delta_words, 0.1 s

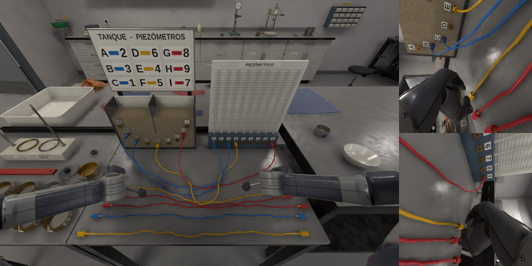R 358 596 335, 61 78 -14, 22 1 98, 4, tips 18 33 107, 18 61 108, 6 43 74, -10 40 66, -21 40 59. L -376 597 345, -62 79 -2, 3 -1 -100, 7, tips 18 -31 106, 18 -62 108, 7 -43 74, -10 -40 66, -21 -40 59. Base. Head 0 41. Camera 624, 0 66 75, 100 0 0

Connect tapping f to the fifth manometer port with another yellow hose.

R right 2 down 5 away 2 tipnear 2 ccw 7 open 1t500499499i500500500m500500500r500500500l500500500 L down 6 open 1t500500500i500500500m500500500r500500500l500500499 B500500500 E499500
